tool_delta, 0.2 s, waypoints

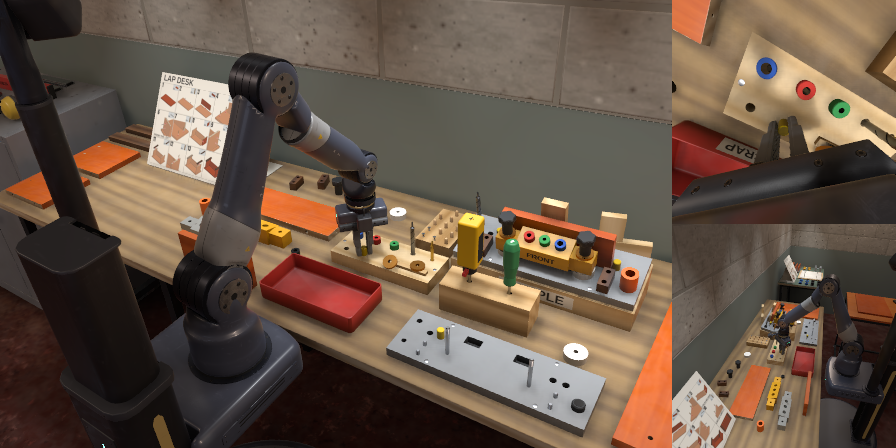R -9 850 1182, 0 100 0, 98 0 18, 15. Base. Camera 899, -5 55 84, 100 9 0

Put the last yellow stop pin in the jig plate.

R501500499500500500493 B500500500
